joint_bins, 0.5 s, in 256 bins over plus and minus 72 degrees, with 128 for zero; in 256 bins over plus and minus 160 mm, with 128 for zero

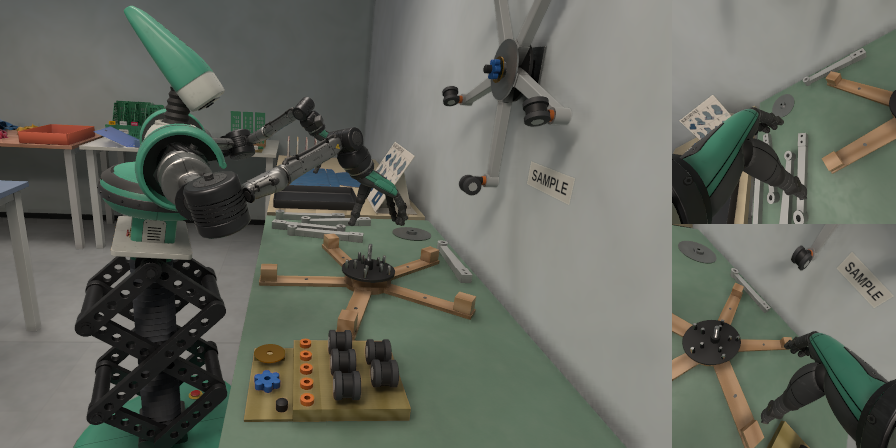R joints 71 87 -46 118 81 -71 32, 483 -338 258, 0 7 -100, 100 3 0, 96, tips 15 -12 123, 21 106 124, 4 106 125, -13 107 122, -28 104 102. L joints 84 42 -54 108 55 -98 52, 548 138 279, 0 0 -100, -100 0 0, 96, tips 15 12 123, 21 -106 124, 4 -106 125, -12 -107 122, -28 -104 102. Torso joints 226. Base. Camera 4 -1296 590, 35 88 -31, 93 -35 6

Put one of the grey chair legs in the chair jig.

171 122 85 127 126 127 125 255 128 128 128 128 128 128 128 128 128 128 128 128 128 128 128 130 128 127 128 129 128 128 255 128 128 128 128 128 128 128 128 128 128 128 128 128 128 128 126 128 128 128
